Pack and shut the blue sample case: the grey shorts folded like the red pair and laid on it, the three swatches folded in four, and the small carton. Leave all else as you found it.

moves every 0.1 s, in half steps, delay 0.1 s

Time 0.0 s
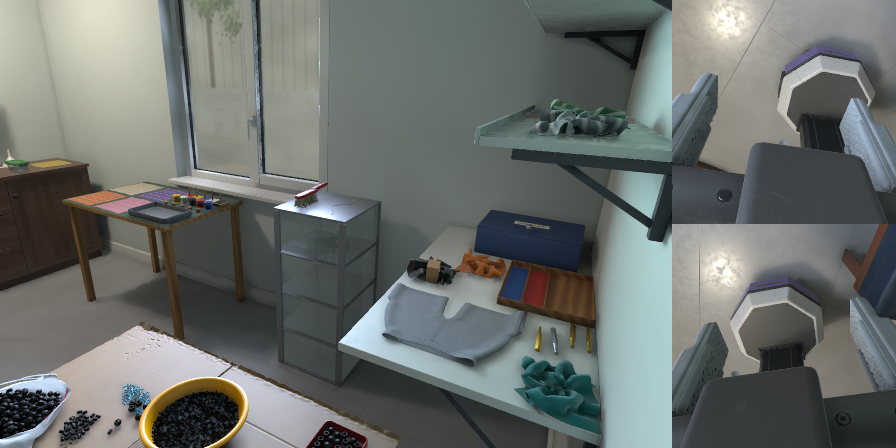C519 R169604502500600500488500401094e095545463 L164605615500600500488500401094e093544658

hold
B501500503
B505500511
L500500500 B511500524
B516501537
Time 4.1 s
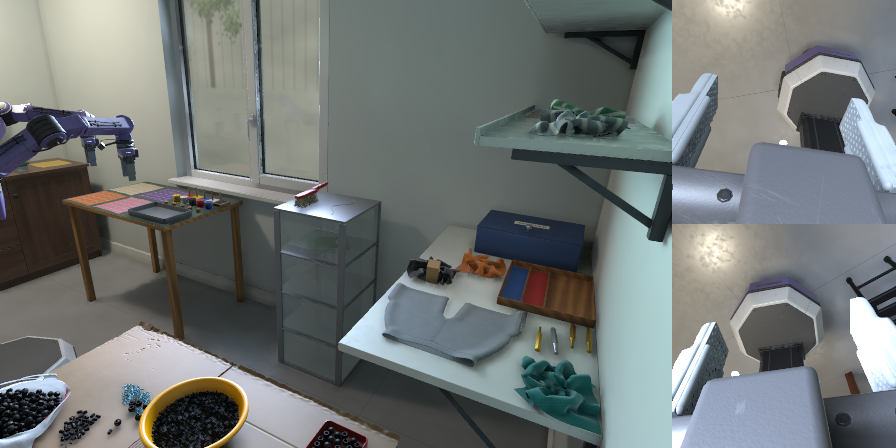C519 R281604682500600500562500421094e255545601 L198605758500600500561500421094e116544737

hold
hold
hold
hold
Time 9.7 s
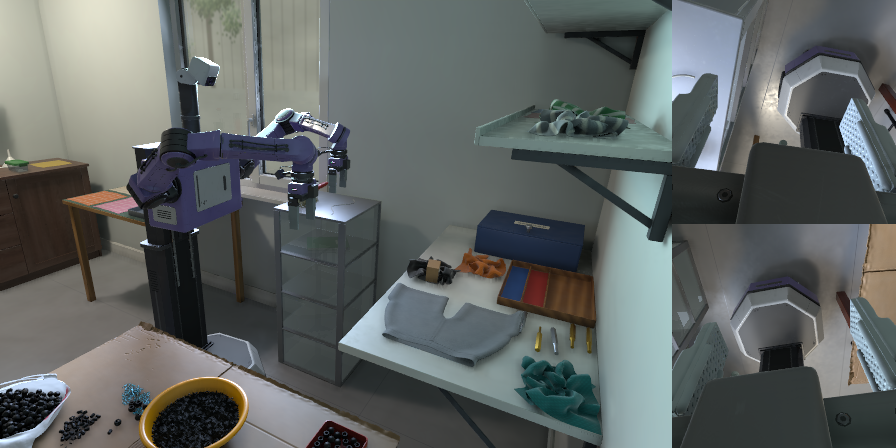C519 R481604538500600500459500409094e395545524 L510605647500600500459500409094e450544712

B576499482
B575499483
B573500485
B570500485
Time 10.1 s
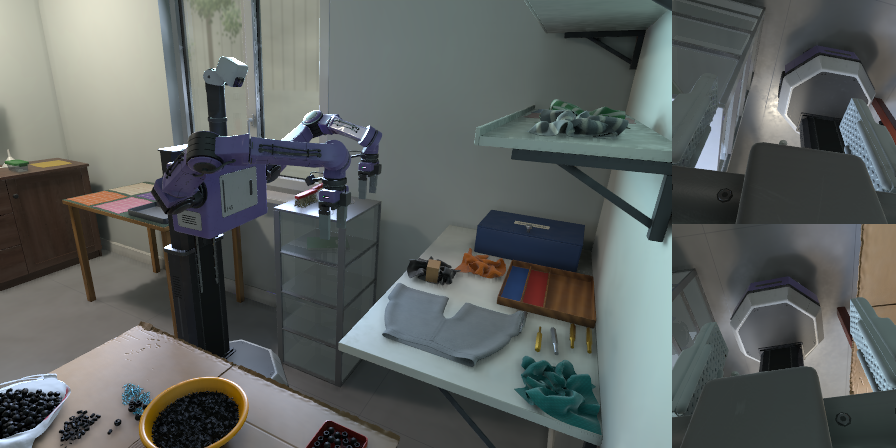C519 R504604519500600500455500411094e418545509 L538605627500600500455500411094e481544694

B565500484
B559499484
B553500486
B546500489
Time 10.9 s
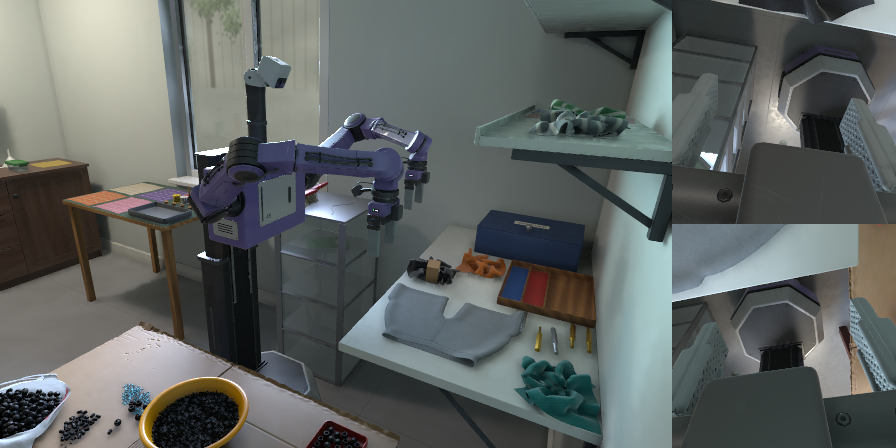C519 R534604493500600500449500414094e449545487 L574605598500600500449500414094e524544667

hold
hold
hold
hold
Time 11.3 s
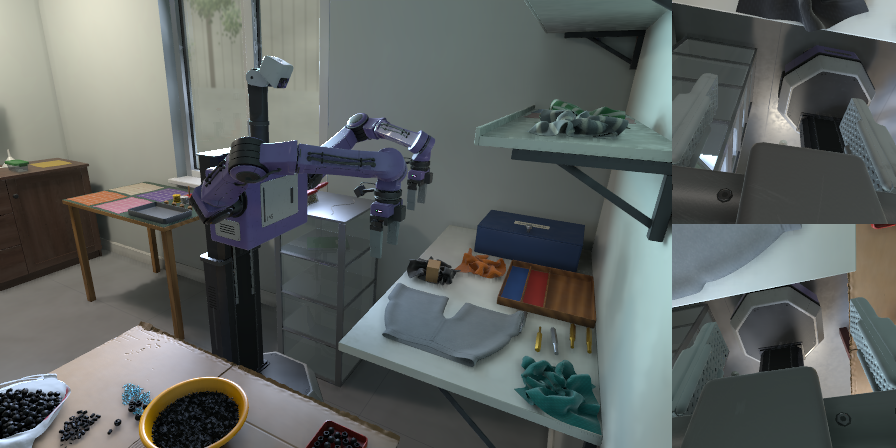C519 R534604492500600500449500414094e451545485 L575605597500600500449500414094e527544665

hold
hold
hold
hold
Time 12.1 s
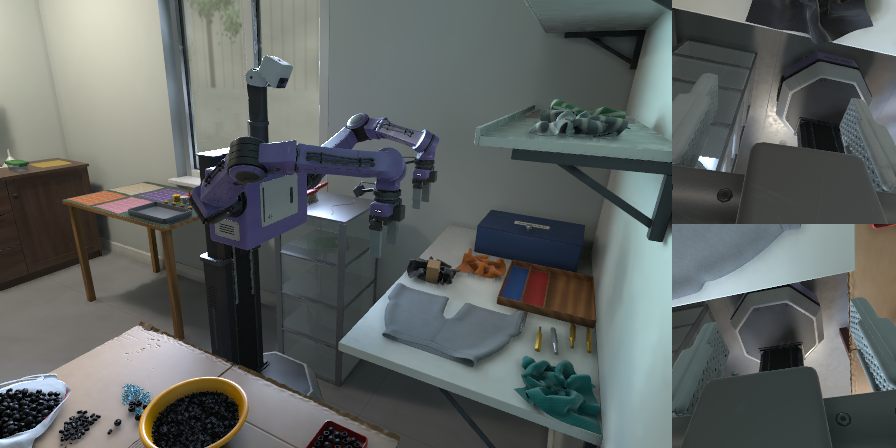C519 R534604491500600500449500414094e450545485 L582604599502600499453500412094e528544664

L598490539498478492500e518514483
L598488539497480490500e522518482
L598488539497480490500
L599488541497480490500
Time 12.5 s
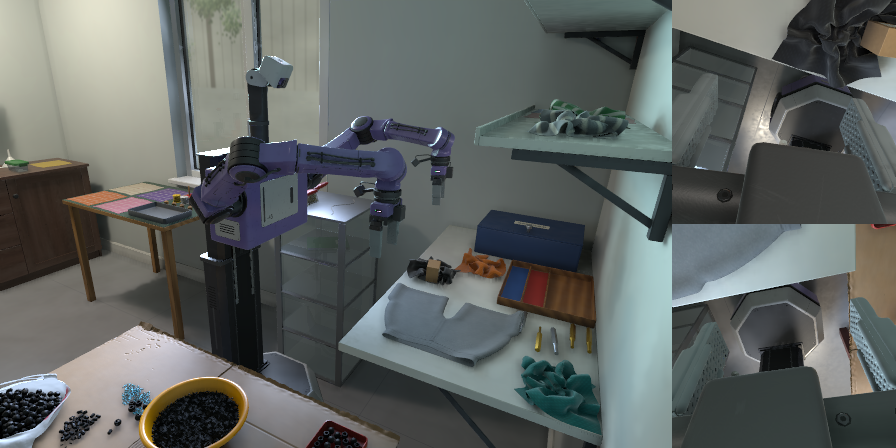C519 R534604491500600500449500414094e450545485 L600602606506600498465501406094e531546661

L598488539497478490500
L598488539497478490500
L598488539497478490500
L597488537497480490500
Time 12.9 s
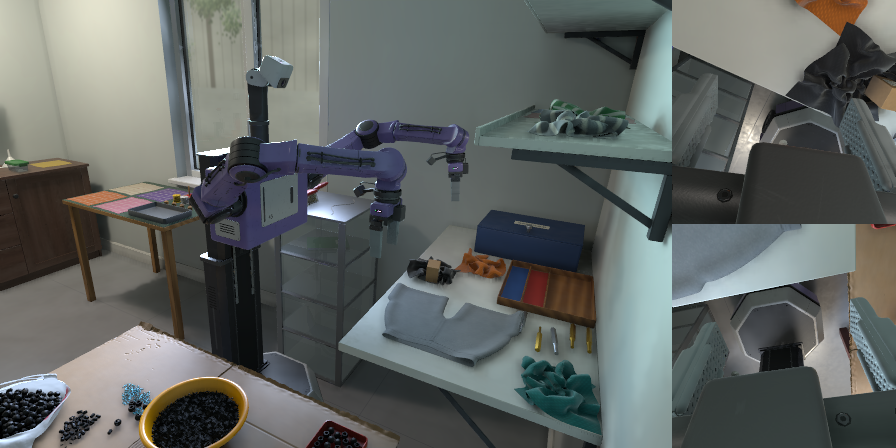C519 R534604491500600500449500414094e450545485 L617600613511599498477500403094e536549654

L586490532498482492500
L571492526500486492500
L558494521500488494500
L540496516498492494500e527570412
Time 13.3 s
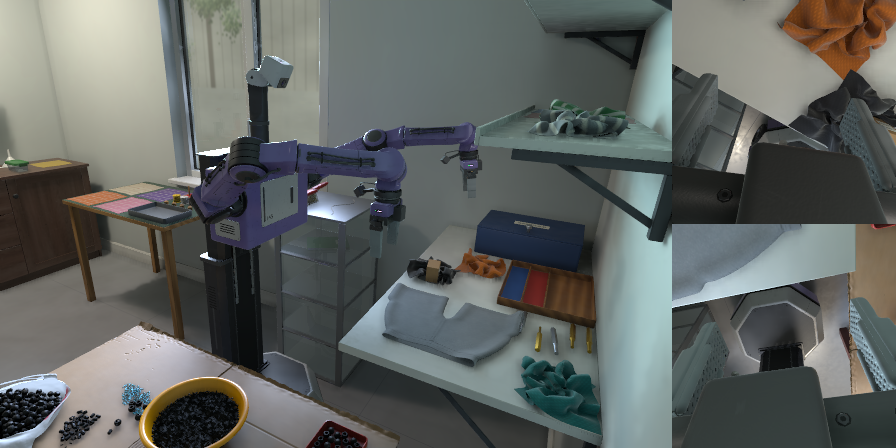C519 R534604491500600500449500414094e450545485 L631598619515599498487500401094e542556642

Le518554437
hold
hold
hold
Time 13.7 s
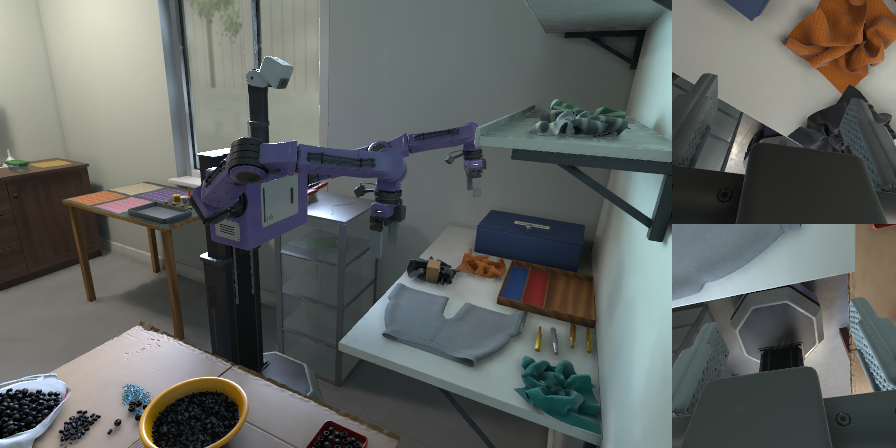C519 R535604491500600500449500414094e450546485 L635598621517599498490499401094e545566631

hold
R469504515e473500478 Le500506494
R438508532 Le500506494
R411510545
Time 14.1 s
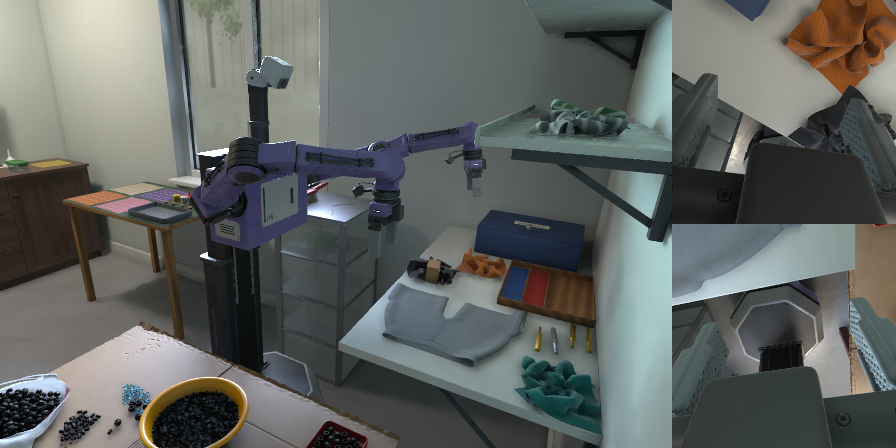C519 R532604493500600500449500414094e450546485 L635598621517599498490499400094e545566631

R405510547500498500500
R405510547
R409512548
R409512548
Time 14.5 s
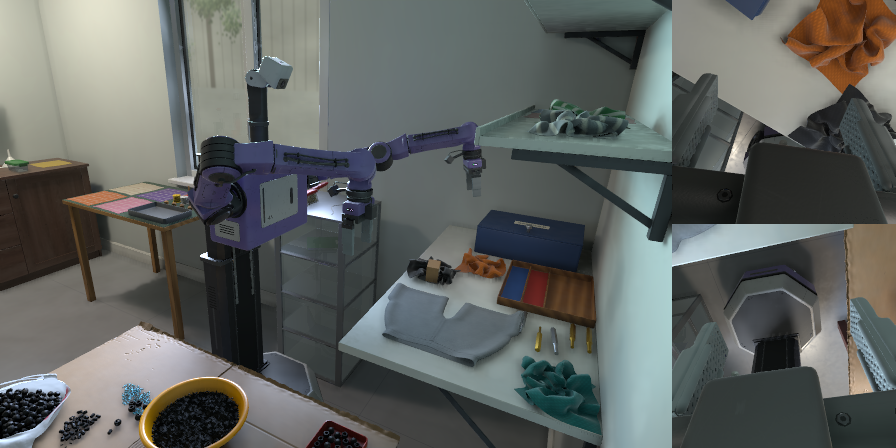C519 R516606501501600499449500414094e437544478 L635598621517598498490500400094e545567630

R413510545
R438506532
R467504515
R493502504
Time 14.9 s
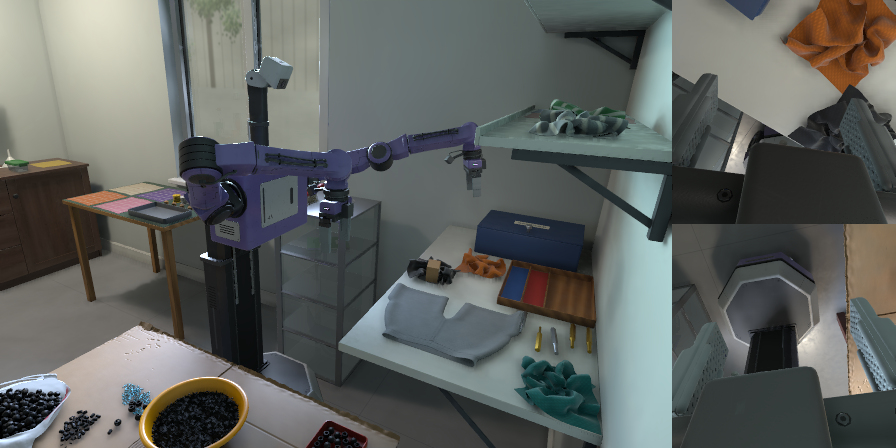C519 R502608507501600500449500414094e426544474 L635598621517598498490500400094e545567630

hold
hold
hold
L497498497 B500500501
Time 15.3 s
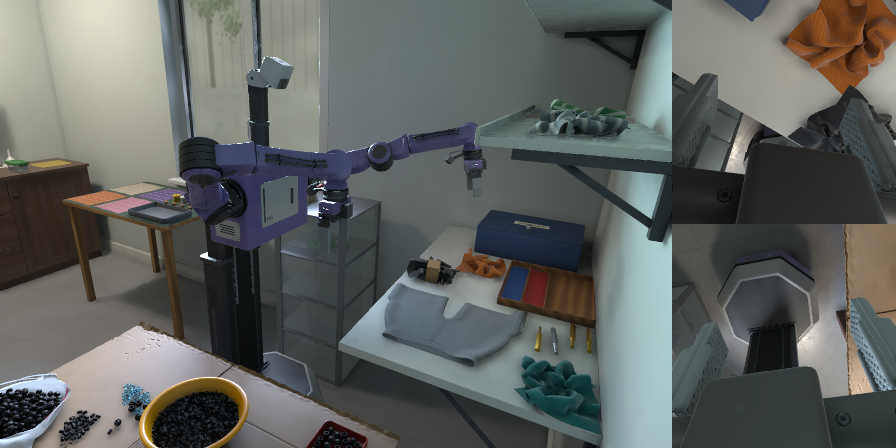C519 R502608508500600500449500414094e425544474 L635598621517599498490500400094e545567630

R500500500500498500500 Le494474516 B501500502
R503500503 L496500495 B503500504
R505500505 L493500498 B505500507
R508500506500498500500 L491502496 B505500509
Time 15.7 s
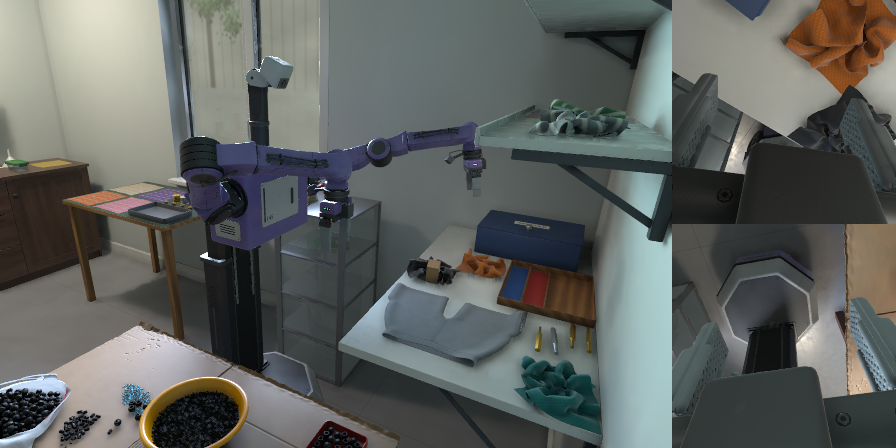C519 R503608508500600500451500413094e426544474 L635598621517598498491500400094e544563632

R508500506 L490500494500502500500 B506500511
R505500505500498500500 L488500487500504500500 B507500512
R504500505500498500500 L488498478500506500500 B509500513
R505500503 L488500472 B509500515
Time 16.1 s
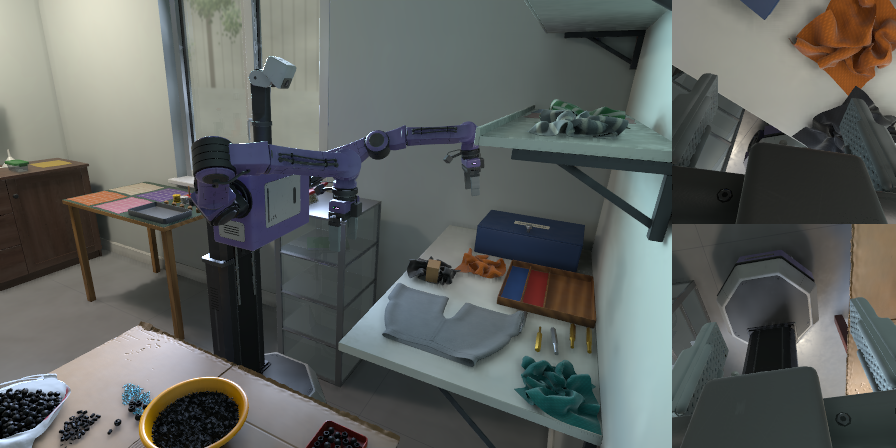C519 R509608510500600500454500411094e433544473 L634598625517598498492500400094e543557639

R505500505500498500500 L488500470500506500500 B510500516
R505500505500498500500 L483500469500506500500 B511500518
R504500505 L482498466500508500500 B512500519
R504500505500498500500 L481500460500508500500 B513500521
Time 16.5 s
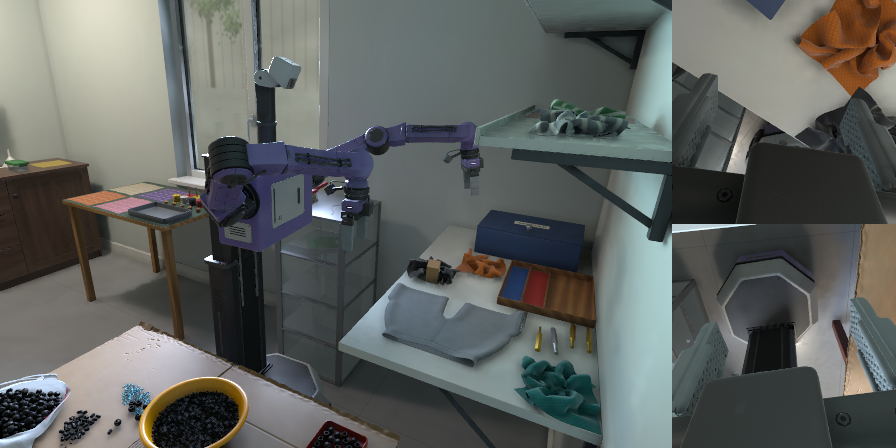C519 R518608513500600500459500409094e443544472 L634598627517598499493500400094e543553642

R505500505 L481500455500508500500e492484502 B514500522
R505500505500498500500 L480500451500508500500 B514500523
L482500449500510500500 B515500524
R503500503 L479500446500510500500 B515500525
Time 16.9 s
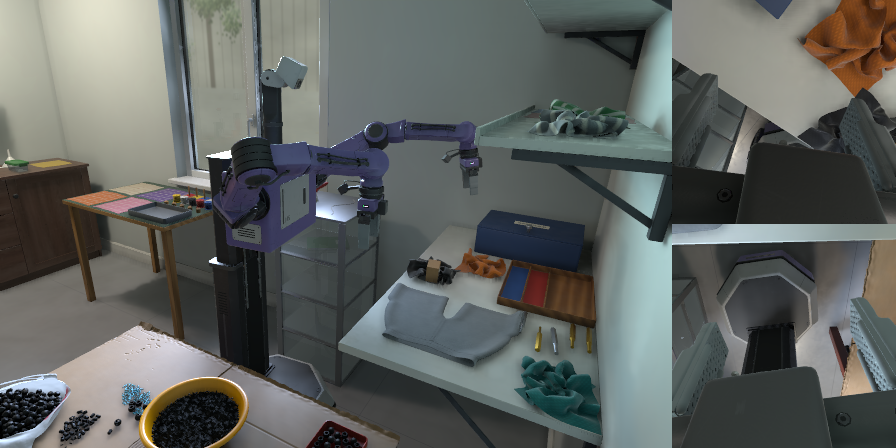C519 R528608516500600500466500406094e456543471 L634598628517598499495500400094e542550646

L478498444500510500500 B516500525
R502500501500498500500 L480500441501510502500 B516500526
L479500439498512501500 B517500526
R501500504 L480500437498512501500 B516501527
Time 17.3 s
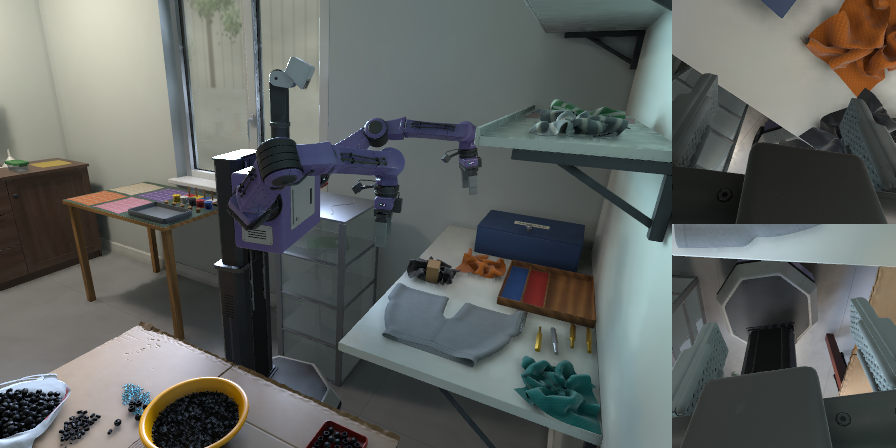C519 R539608521500600500473500404094e470543471 L633598629517598500495500400094e542547649

L479500437500512500500 B516501527
L478500436500512500500 B516501527
L479498431500512500500 B517501525
L480498429500512500500 B517500525
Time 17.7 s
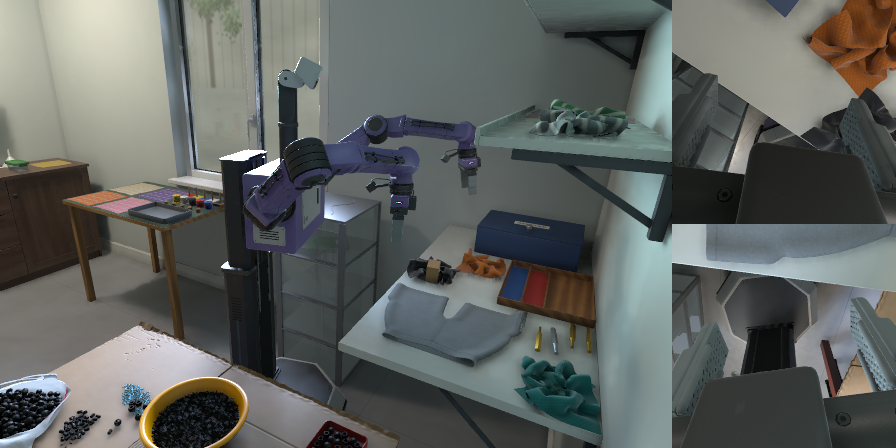C519 R550608527500600500481500402094e486543471 L633598630518598499495500400094e542544651

R501500498 L483500430500512500500 B516500525
L481502433500512500500 B516500526
L481500439498512501500e498494486 B515501526
R498498501 L482498441498512501500e498496486 B515500524
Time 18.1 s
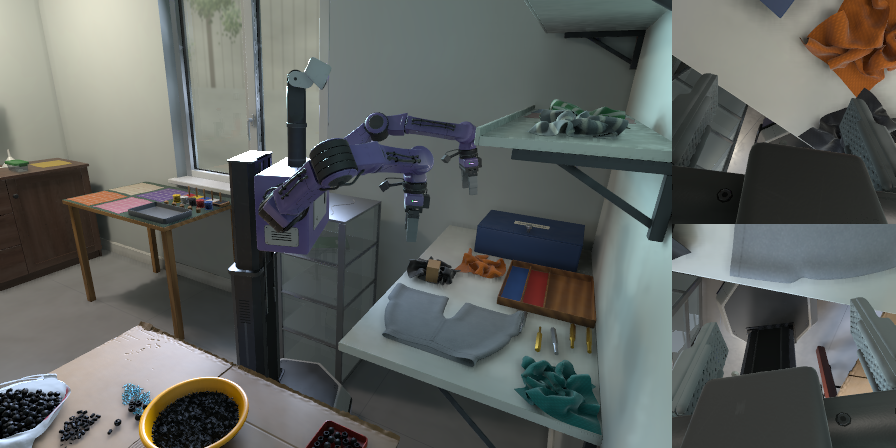C519 R559608531500600500487500401094e500543472 L633598629518598500495501400094e543542652

R498500499 L483498440498510501500e500494484 B514500522
R496500495500502500500 L484500436500510500500e500494477 B514500521
L485498438500510500500e500494479 B513500521
R498500494 L486500444500510500500 B512500520
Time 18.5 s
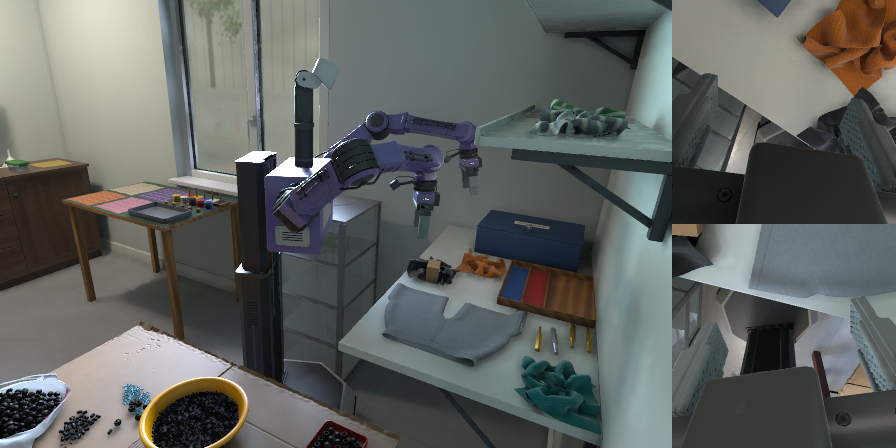C519 R569608537500600500494500400094e512543474 L633598628517598499495500400094e544541653

L488500447500510500500 B511500518
R497498497500502500500 L489500451500510500500 B511500517
R496500495 L489500453500510500500 B510500515
R496500493 L492500455500508500500 B509500514
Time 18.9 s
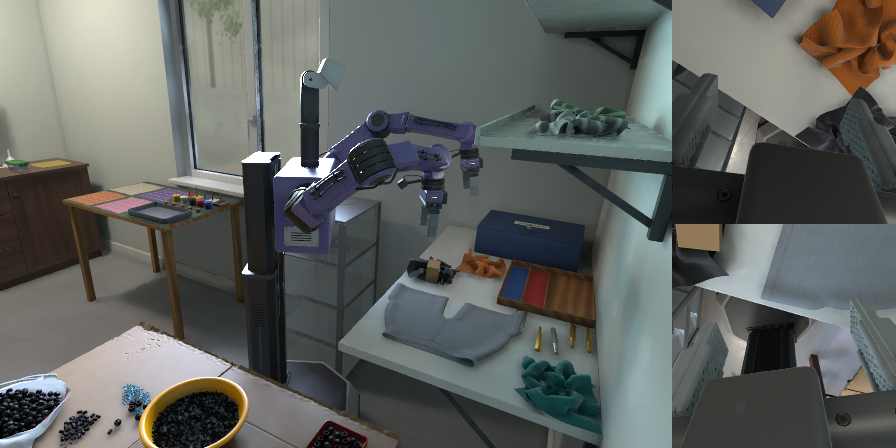C519 R575608542500600500498500400094e522544476 L634598626517598499494500400094e545540653

R496500493500502500500 L493500458500506500500 B507500512
R496498495 L494498462500506500500 B506500510
R496500493500502500500 L495498468500506500500 B505500508
R496500493500502500500 L496498472500506500500 B504500506
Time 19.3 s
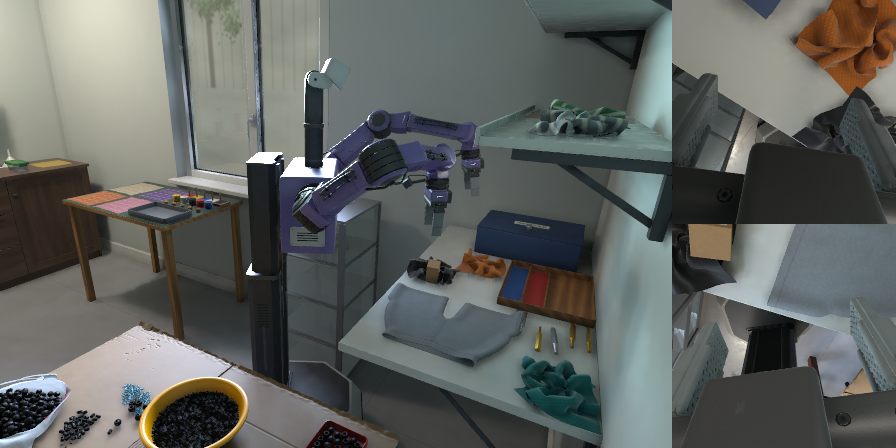C519 R579608544500600500500500400094e528544477 L634598624517598499493500400094e545539652

R498500492 L499500475 B503500505
R498500492500502500500 L499500482500504500500
R496500493500502500500
R496500493 L495500497 B501500498
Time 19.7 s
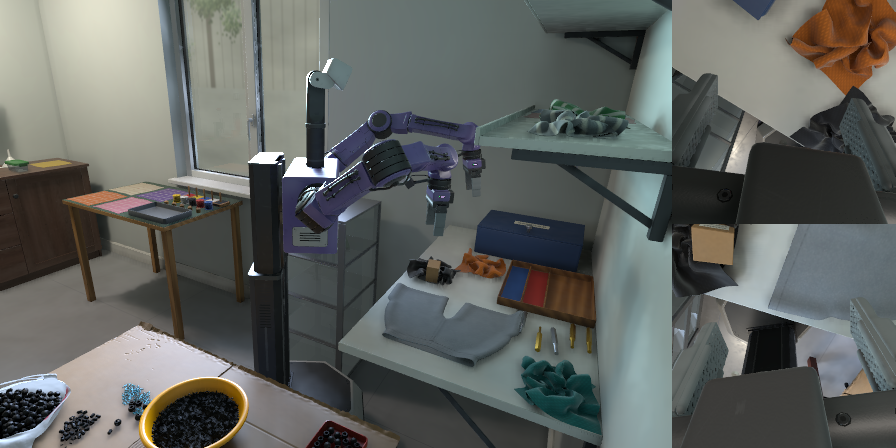C519 R580608544500600500501500400094e530544476 L635598622517599499492500400094e546539651

R495498491500502500500 L492500502 B503500495
R497498488500504500500 L489500505500498500500 B505500491
R496500485 L486500510 B507500487
R496500485500504500500 L480500516500496500500 B508500484
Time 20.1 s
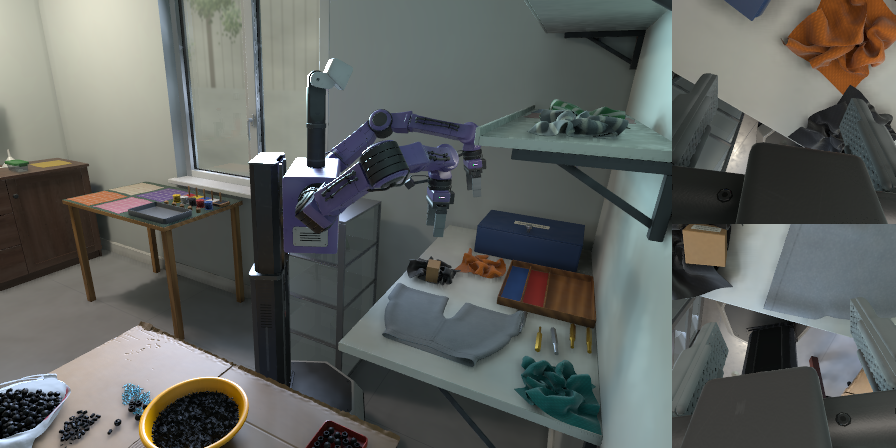C519 R580608540500600500497500400094e529544475 L635598620517598498490500401094e547539651

R494500487500504500500 L473498524500496500500 B510500482
R495500489 L468498534500494500500 B511500480
R495500491 L464500543500494500500 B512500479
R498500492500502500500 L461502548501492502500e465480547 B512500477
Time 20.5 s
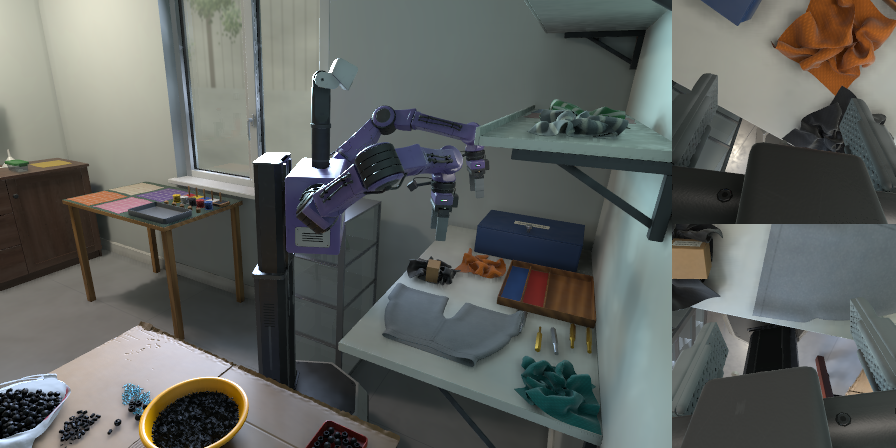C519 R580608532500600500490500401094e526545470 L636598616518598498487500401094e550535651

R496500495 L459500553501490502500 B513500476
R496500495500502500500 L457498555501490502500 B513500475
L458498557500490500500 B513500476
L458500559500490500500 B513500476
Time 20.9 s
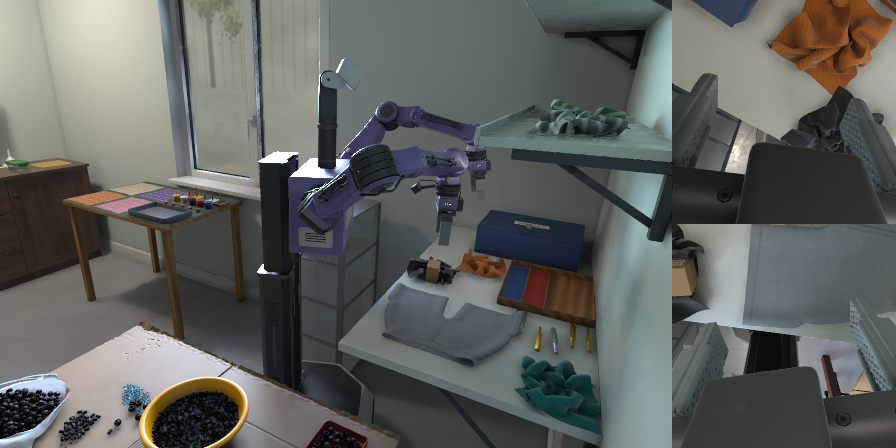C519 R581608525500600500483500401094e523545465 L637598615517598498486500401094e554531654

L459500561500490500500 B513500477
L461500561501490502500 B512500478
R501500504 L464500558501490502500 B511500481
R502500506 L467500553500490500500 B509500483
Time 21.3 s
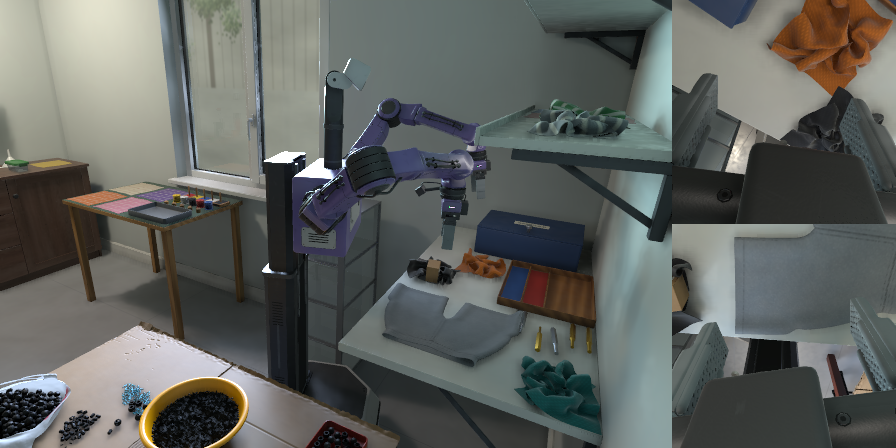C519 R583608517500600500476500403094e520545462 L637598615517598498486500401094e556529657

R505498509500498500500 L470500550500492500500 B508500486
R505498509 L475500544500492500500e474500534 B506500488
R507498511500496500500 L480498539501494502500 B504500492
R507500511500496500500 L487500528501494502500 B502500496
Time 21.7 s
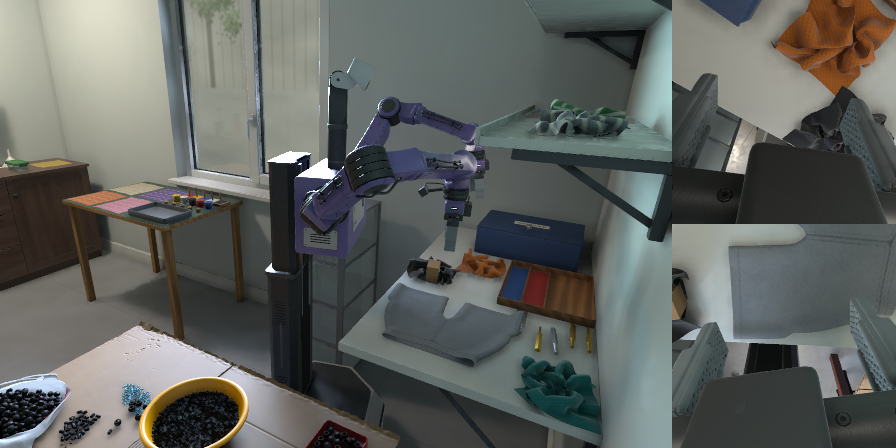C519 R584608514500600500473500404094e519545461 L636598617518598498488500401094e556528660

R508500512500496500500 L490500524
R505500511500496500500 L493498519500496500500
R505500509 L495500514
R504500505 L496500509
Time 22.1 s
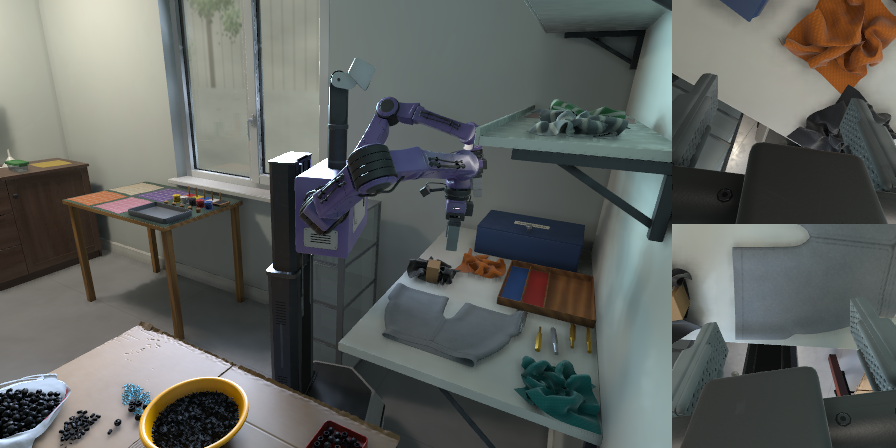C519 R585608515500600500475500403094e521544462 L635598620517599498489500401094e555528663

hold
hold
hold
L501504512503488495497
L502510522506476490493
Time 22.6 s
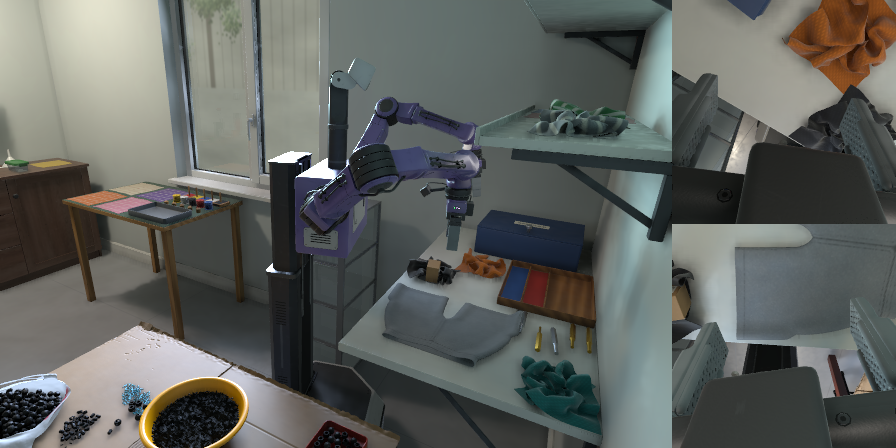C519 R586608516500600500476500403094e522544462 L635598621517599498490500400094e554528664

L505514532508466485500e483490498
L503514532508464485497e492506517
L503514532508464483500e501518533
L503514534508464483496e503520534
